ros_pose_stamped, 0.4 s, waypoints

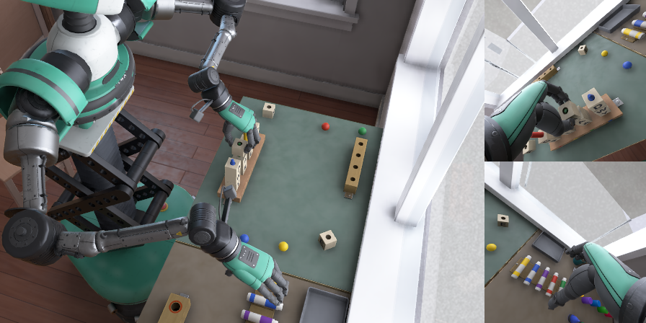R 602 -358 192, 0 -1 -100, 100 0 0, 96, tips 15 -12 123, 21 106 124, 4 106 125, -13 107 122, -28 104 102. L 437 42 134, 0 -1 -100, -100 1 0, 29, tips 15 -23 124, 24 -67 126, 6 -68 125, -10 -42 56, -22 -42 51. Base. Camera 708 -805 1157, -19 60 -78, 95 31 1
right_pose: {position: {x: 0.6019, y: -0.3578, z: 0.1922}, orientation: {x: 0.706, y: 0.709, z: -0.003, w: 0.001}}
right_gripper: {position: 0.0960}
right_thumb: {thumb_x: 0.0150, thumb_y: -0.0120, thumb_z: 0.1231}
right_index: {index_x: 0.0211, index_y: 0.1057, index_z: 0.1242}
right_middle: {middle_x: 0.0040, middle_y: 0.1063, middle_z: 0.1253}
right_ring: {ring_x: -0.0125, ring_y: 0.1067, ring_z: 0.1216}
right_little: {little_x: -0.0281, little_y: 0.1044, little_z: 0.1022}
left_pose: {position: {x: 0.4367, y: 0.0416, z: 0.1339}, orientation: {x: 0.705, y: -0.709, z: 0.003, w: 0.004}}
left_gripper: {position: 0.0292}
left_thumb: {thumb_x: 0.0151, thumb_y: -0.0233, thumb_z: 0.1243}
left_index: {index_x: 0.0239, index_y: -0.0674, index_z: 0.1256}
left_middle: {middle_x: 0.0065, middle_y: -0.0676, middle_z: 0.1255}
left_ring: {ring_x: -0.0097, ring_y: -0.0421, ring_z: 0.0565}
left_little: {little_x: -0.0219, little_y: -0.0416, little_z: 0.0514}
base: {forward: 0.0000, left: 0.0000, turn_left: 0.000}

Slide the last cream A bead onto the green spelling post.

right_pose: {position: {x: 0.6017, y: -0.3579, z: 0.1923}, orientation: {x: 0.706, y: 0.709, z: -0.003, w: 0.001}}
right_thumb: {thumb_x: 0.0149, thumb_y: -0.0120, thumb_z: 0.1231}
left_pose: {position: {x: 0.4372, y: 0.0419, z: 0.1190}, orientation: {x: 0.705, y: -0.709, z: 0.004, w: 0.004}}
left_gripper: {position: 0.0156}
left_thumb: {thumb_x: 0.0151, thumb_y: -0.0247, thumb_z: 0.1238}
left_index: {index_x: 0.0239, index_y: -0.0670, index_z: 0.1251}
left_middle: {middle_x: 0.0065, middle_y: -0.0672, middle_z: 0.1251}
left_ring: {ring_x: -0.0098, ring_y: -0.0427, ring_z: 0.0559}
left_little: {little_x: -0.0213, little_y: -0.0408, little_z: 0.0521}
